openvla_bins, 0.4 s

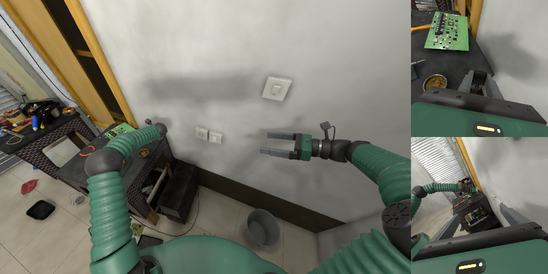R 251 21 560, -82 -10 56, 54 -48 69, 110. L -335 -14 929, -40 9 91, 78 -48 39, 33. Base. Head 6 46. Camera 740, 0 -70 -72

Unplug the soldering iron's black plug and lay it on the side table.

128 128 128 128 128 128 255 92 136 151 111 115 109 1 128 128 128 128 128
